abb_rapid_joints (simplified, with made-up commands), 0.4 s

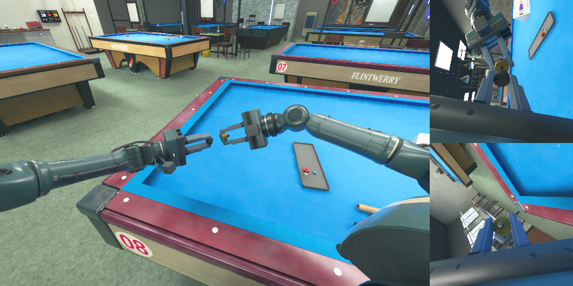R joints 43 72 -46 103 118 -37 -111, 530 -260 235, 56 71 -43, -58 -3 -81, 29. L joints 88 2 -119 60 45 42 133, 532 -195 236, 0 -100 0, 11 0 -99, 26. Torso joints 371. Base. Head -24 36. Camera 110 -35 554, 74 -33 -59, -41 -91 0
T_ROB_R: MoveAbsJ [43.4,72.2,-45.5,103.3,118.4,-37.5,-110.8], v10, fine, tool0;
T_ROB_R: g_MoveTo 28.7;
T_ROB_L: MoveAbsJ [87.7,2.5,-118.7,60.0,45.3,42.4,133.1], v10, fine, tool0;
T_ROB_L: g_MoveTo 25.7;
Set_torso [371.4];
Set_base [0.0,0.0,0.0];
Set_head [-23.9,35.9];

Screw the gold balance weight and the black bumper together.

T_ROB_R: MoveAbsJ [42.7,71.0,-44.8,104.1,119.4,-35.8,-110.5], v40, fine, tool0;
T_ROB_R: g_MoveTo 0.0;
T_ROB_L: g_MoveTo 0.5;
Set_base [-0.1,-0.1,0.0];
